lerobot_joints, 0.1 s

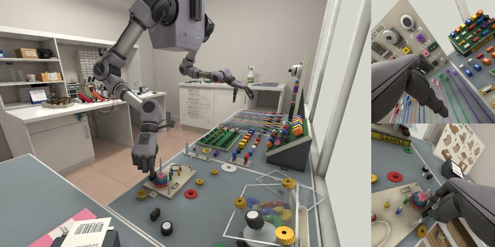R joints -41 23 103 -23 -54 91, 201 -470 48, 0 1 -100, 48 -88 0, 0, tips 12 37 124, 21 55 125, 5 44 74, -11 40 66, -27 38 60. L joints -46 20 132 -4 -36 23, 289 318 188, 24 0 -97, -97 0 -24, 96, tips 15 12 123, 26 -105 124, 5 -106 125, -16 -106 122, -40 -102 103. Torso joints 576. Base. Camera 576 -824 391, -52 80 -31, 84 54 -1
{"right_j1.pos": -40.9, "right_j2.pos": 22.8, "right_j3.pos": 103.1, "right_j4.pos": -23.3, "right_j5.pos": -53.7, "right_j6.pos": 91.2, "right_grip.pos": 0, "right_thumb_x.pos": 11.8, "right_thumb_y.pos": 36.5, "right_thumb_z.pos": 123.6, "right_index_x.pos": 21.1, "right_index_y.pos": 55.0, "right_index_z.pos": 125.3, "right_middle_x.pos": 5.0, "right_middle_y.pos": 43.9, "right_middle_z.pos": 74.2, "right_ring_x.pos": -11.3, "right_ring_y.pos": 39.7, "right_ring_z.pos": 66.3, "right_little_x.pos": -27.1, "right_little_y.pos": 37.9, "right_little_z.pos": 59.6, "left_j1.pos": -46.2, "left_j2.pos": 20.2, "left_j3.pos": 132.3, "left_j4.pos": -4.1, "left_j5.pos": -35.7, "left_j6.pos": 23.1, "left_grip.pos": 100, "left_thumb_x.pos": 15.0, "left_thumb_y.pos": 12.0, "left_thumb_z.pos": 123.1, "left_index_x.pos": 25.9, "left_index_y.pos": -105.4, "left_index_z.pos": 124.4, "left_middle_x.pos": 5.0, "left_middle_y.pos": -106.2, "left_middle_z.pos": 125.3, "left_ring_x.pos": -16.1, "left_ring_y.pos": -106.3, "left_ring_z.pos": 121.7, "left_little_x.pos": -39.7, "left_little_y.pos": -102.0, "left_little_z.pos": 103.2, "t1.pos": 576.0, "forward.pos": 0.0, "left.pos": 0.0, "turn_left.pos": 0.0}

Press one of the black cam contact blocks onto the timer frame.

{"right_j1.pos": -39.7, "right_j2.pos": 21.3, "right_j3.pos": 99.4, "right_j4.pos": -25.4, "right_j5.pos": -51.8, "right_j6.pos": 92.1, "right_grip.pos": 0, "right_thumb_x.pos": 16.8, "right_thumb_y.pos": 54.5, "right_thumb_z.pos": 117.6, "right_index_x.pos": 20.1, "right_index_y.pos": 39.9, "right_index_z.pos": 118.3, "right_middle_x.pos": 5.0, "right_middle_y.pos": 43.9, "right_middle_z.pos": 71.4, "right_ring_x.pos": -11.3, "right_ring_y.pos": 39.7, "right_ring_z.pos": 63.4, "right_little_x.pos": -27.1, "right_little_y.pos": 37.9, "right_little_z.pos": 56.7, "left_j1.pos": -46.4, "left_j2.pos": 20.9, "left_j3.pos": 132.7, "left_j4.pos": -4.3, "left_j5.pos": -35.9, "left_j6.pos": 24.0, "left_grip.pos": 100, "left_thumb_x.pos": 15.0, "left_thumb_y.pos": 11.9, "left_thumb_z.pos": 123.1, "left_index_x.pos": 25.9, "left_index_y.pos": -105.4, "left_index_z.pos": 124.4, "left_middle_x.pos": 5.0, "left_middle_y.pos": -106.2, "left_middle_z.pos": 125.3, "left_ring_x.pos": -16.1, "left_ring_y.pos": -106.3, "left_ring_z.pos": 121.7, "left_little_x.pos": -39.7, "left_little_y.pos": -102.0, "left_little_z.pos": 103.2, "t1.pos": 573.8, "forward.pos": 0.2, "left.pos": -0.1, "turn_left.pos": 0.0}
